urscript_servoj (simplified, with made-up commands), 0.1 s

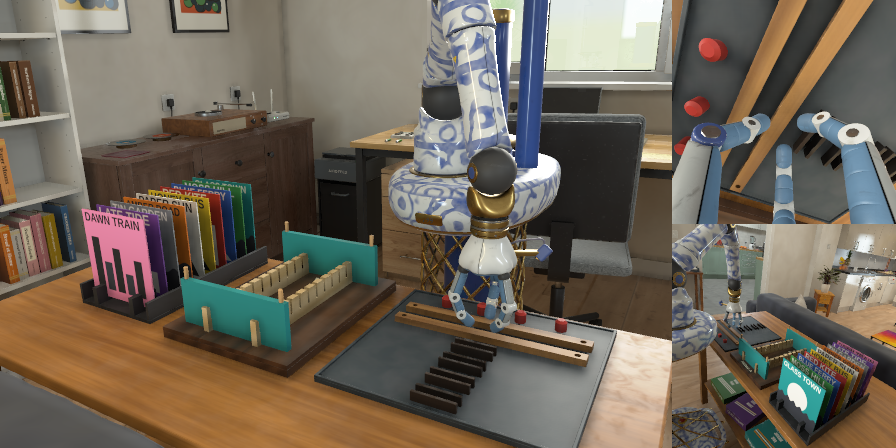R joints -25 46 9 113 -19 22 48, 414 226 51, 1 0 -100, 100 1 1, 34, tips 0 -25 146, 21 12 147, -22 12 147. Torso joints 542. Base. Camera 1284 512 502, -79 -53 -30, -54 84 -4
servoj([-0.4331, 0.8090, 0.1652, 1.9664, -0.3315, 0.3889, 0.8416])
rq_move(194)
set_thumb([0.000, -0.025, 0.146])
set_index([0.021, 0.012, 0.147])
set_middle([-0.022, 0.012, 0.147])
set_torso([0.542])
set_base([0.000, 0.000, 0.0000])

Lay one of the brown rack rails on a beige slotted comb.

servoj([-0.4252, 0.8090, 0.1715, 1.9666, -0.3292, 0.3875, 0.8360])
rq_move(195)
set_middle([-0.021, 0.012, 0.147])
